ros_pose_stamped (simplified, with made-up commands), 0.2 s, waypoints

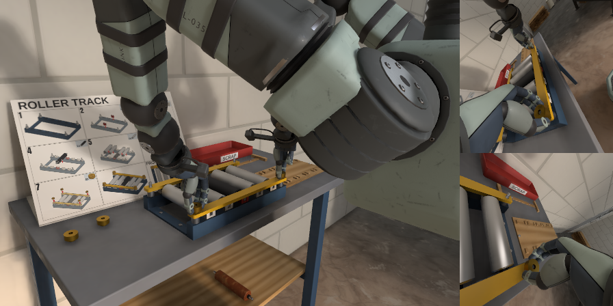R 418 -159 72, -1 0 -100, 50 -87 0, 19, tips 13 23 104, 20 53 105, 5 55 105, -8 36 47. L 420 141 71, -1 0 -100, -36 93 0, 19, tips 12 -24 104, 20 -56 105, 4 -54 104, -8 -36 47. Base. Camera -49 521 375, 67 -69 -29, -71 -70 2
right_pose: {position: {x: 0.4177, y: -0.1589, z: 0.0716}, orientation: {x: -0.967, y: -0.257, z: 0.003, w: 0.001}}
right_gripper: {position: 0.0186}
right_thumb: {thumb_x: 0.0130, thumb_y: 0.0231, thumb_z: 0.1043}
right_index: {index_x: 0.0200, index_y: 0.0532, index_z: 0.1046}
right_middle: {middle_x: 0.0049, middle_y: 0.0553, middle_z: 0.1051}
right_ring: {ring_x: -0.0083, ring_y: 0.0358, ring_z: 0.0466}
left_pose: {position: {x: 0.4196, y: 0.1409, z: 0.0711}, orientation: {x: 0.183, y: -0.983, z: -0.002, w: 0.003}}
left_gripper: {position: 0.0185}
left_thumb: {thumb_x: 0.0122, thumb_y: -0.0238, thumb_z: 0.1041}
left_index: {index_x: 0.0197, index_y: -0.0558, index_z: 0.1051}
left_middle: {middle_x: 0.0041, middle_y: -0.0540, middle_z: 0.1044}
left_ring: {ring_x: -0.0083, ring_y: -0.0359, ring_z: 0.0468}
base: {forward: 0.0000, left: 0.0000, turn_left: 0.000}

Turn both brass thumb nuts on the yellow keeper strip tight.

right_pose: {position: {x: 0.4172, y: -0.1621, z: 0.0725}, orientation: {x: -1.000, y: 0.007, z: 0.003, w: -0.001}}
right_gripper: {position: 0.0025}
right_thumb: {thumb_x: 0.0134, thumb_y: 0.0446, thumb_z: 0.0968}
right_index: {index_x: 0.0182, index_y: 0.0443, index_z: 0.1021}
right_middle: {middle_x: 0.0047, middle_y: 0.0448, middle_z: 0.1006}
right_ring: {ring_x: -0.0082, ring_y: 0.0355, ring_z: 0.0468}
left_pose: {position: {x: 0.4187, y: 0.1376, z: 0.0721}, orientation: {x: -0.073, y: -0.997, z: 0.002, w: 0.004}}
left_gripper: {position: 0.0029}
left_thumb: {thumb_x: 0.0157, thumb_y: -0.0463, thumb_z: 0.0962}
left_index: {index_x: 0.0182, index_y: -0.0437, index_z: 0.1011}
left_middle: {middle_x: 0.0052, middle_y: -0.0460, middle_z: 0.1014}
left_ring: {ring_x: -0.0083, ring_y: -0.0342, ring_z: 0.0482}
base: {forward: 0.0001, left: 0.0001, turn_left: 0.001}
